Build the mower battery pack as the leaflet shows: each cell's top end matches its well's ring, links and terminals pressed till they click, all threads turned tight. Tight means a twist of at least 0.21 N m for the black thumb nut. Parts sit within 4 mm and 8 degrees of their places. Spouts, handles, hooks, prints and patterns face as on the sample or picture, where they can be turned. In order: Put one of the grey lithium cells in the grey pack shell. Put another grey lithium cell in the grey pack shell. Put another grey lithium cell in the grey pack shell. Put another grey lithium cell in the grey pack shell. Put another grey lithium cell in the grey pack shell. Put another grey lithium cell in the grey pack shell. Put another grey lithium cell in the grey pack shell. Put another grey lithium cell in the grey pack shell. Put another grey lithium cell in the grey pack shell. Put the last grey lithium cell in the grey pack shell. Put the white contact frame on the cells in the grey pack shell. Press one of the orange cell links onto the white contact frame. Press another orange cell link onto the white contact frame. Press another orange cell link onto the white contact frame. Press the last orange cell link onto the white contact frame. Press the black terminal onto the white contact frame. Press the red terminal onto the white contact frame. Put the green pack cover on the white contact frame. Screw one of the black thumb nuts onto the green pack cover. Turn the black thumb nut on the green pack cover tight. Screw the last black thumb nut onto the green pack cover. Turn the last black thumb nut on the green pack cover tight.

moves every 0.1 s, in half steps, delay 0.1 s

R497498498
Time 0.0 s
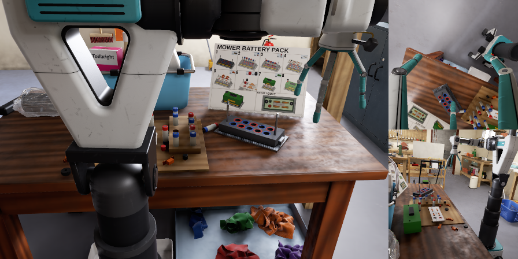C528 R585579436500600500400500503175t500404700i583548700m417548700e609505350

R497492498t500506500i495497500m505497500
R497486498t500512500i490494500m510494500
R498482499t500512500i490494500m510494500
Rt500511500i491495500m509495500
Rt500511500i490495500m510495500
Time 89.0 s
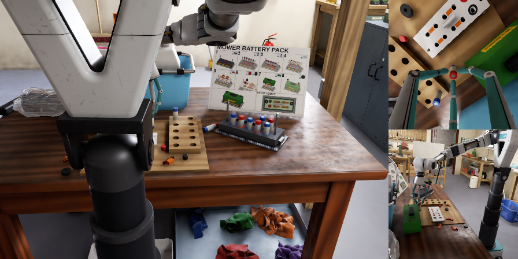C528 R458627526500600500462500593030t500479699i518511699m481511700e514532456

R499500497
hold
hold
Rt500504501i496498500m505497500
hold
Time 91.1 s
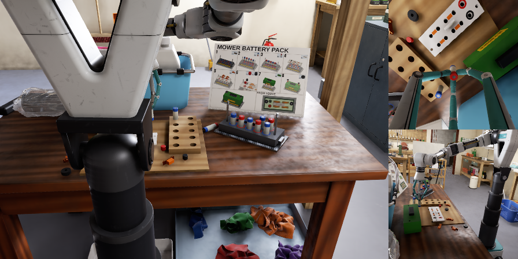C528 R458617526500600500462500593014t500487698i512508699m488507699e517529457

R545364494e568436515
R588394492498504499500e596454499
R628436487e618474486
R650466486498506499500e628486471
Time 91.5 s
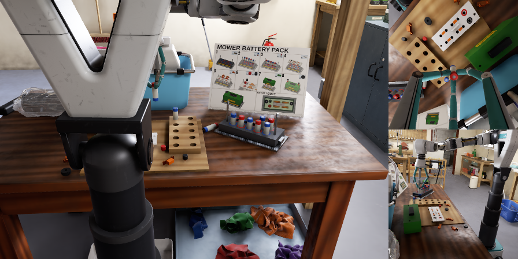C528 R466597525500600500463500593014t500487698i513508699m488507699e528519459

R661484486500506500500e631492463
R662492484500508500500e626494456
R665494484e616496452
R662494484498508499500e609494446
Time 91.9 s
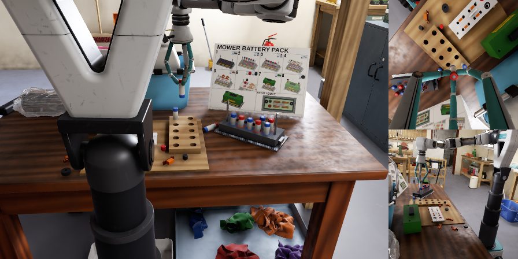C528 R492594523500600500466500594014t500487698i513508699m488507699e550517454

R664494485498506499500e603488443
R664496485498508499500
R664496485
R664496485498506499500
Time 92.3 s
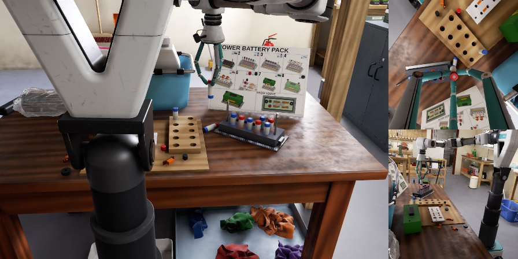C528 R519594521500600500470500595014t500487698i513508699m488507699e567516445

R665496484500506500500
R661502483500508500500e566488444
R641534486e549500452
R611570489501506498500e526518467
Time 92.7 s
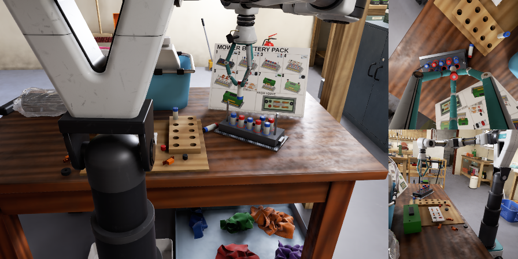C528 R546594519499600500473500596014t500487698i513508699m488507699e580514435

R570604492e504538481
R535616495e489546496
R509602496
R499576497t500516494i474485487m527487487
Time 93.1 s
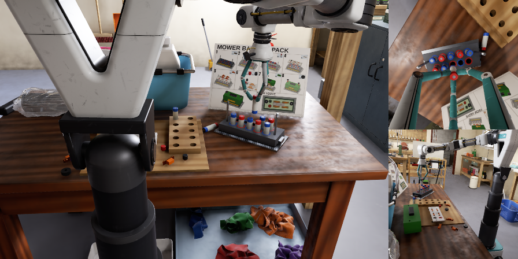C528 R558610518500600499475500597014t500487698i513508699m488507699e583518431

R497544498
hold
hold
hold
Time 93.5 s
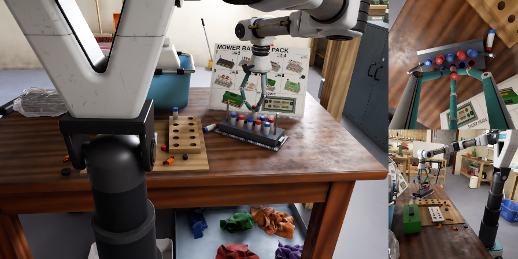C528 R558618518500600500475500597014t500487698i513507699m489507699e581522431

hold
hold
R499496497
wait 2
R500498493503500502500
R499500490507500504500
R501500491507500504500
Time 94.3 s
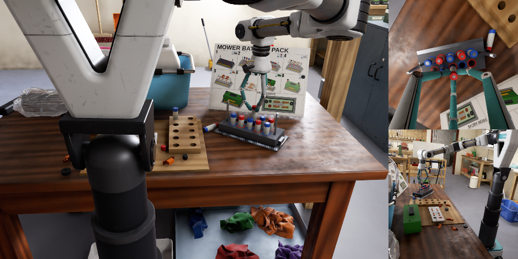C528 R558618518500600500475500597014t500487698i513507699m489507699e581523431

hold
hold
R497496498
hold
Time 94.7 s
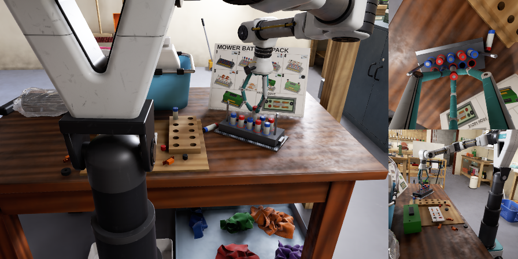C528 R558619517498600503475497597014t500487698i513507699m489507699e583523429

R498496496
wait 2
R497500498t500516495i473486487m526488488
R497504498
R497508498
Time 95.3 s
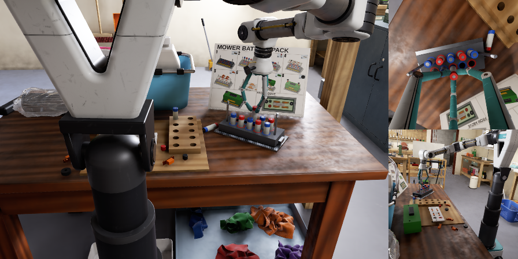C528 R558619517498600503475497597014t500487698i513507699m489507699e583523428

R499510497
R499510497
R499510497
R497510498
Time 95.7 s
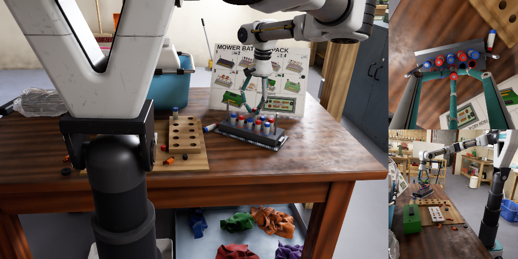C528 R558621517498600503475497597015t500487699i513507699m489507699e583524429

R497512498
R498512499
R499512497
R499510497
